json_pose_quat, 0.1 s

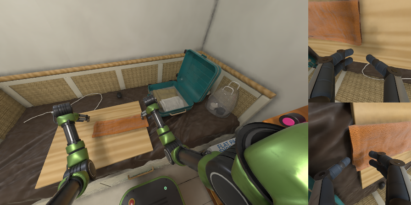R 627 -120 64, 17 41 -90, -1 91 41, 44, tips 0 -31 145, 12 30 147, -12 30 146. L 692 338 140, 32 -29 -90, 23 95 -22, 30, tips 0 24 145, 12 -23 146, -12 -23 146. Base. Head -18 46. Camera 111 -24 793, 66 -21 -72, -31 -95 0
{"right": {"position": [0.627, -0.120, 0.064], "rotation": [0.084, 0.016, 0.974, 0.212], "gripper": 0.044, "thumb": [0.000, -0.031, 0.145], "index": [0.012, 0.030, 0.147], "middle": [-0.012, 0.030, 0.146]}, "left": {"position": [0.692, 0.338, 0.140], "rotation": [0.179, 0.093, 0.970, -0.132], "gripper": 0.030, "thumb": [0.000, 0.024, 0.145], "index": [0.012, -0.023, 0.146], "middle": [-0.012, -0.023, 0.146]}, "base": [0.000, 0.000, 0.000], "head": [-0.313, 0.803]}

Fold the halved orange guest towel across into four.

{"right": {"position": [0.627, -0.120, 0.061], "rotation": [0.084, 0.015, 0.974, 0.212]}, "left": {"thumb": [0.000, 0.025, 0.145]}}
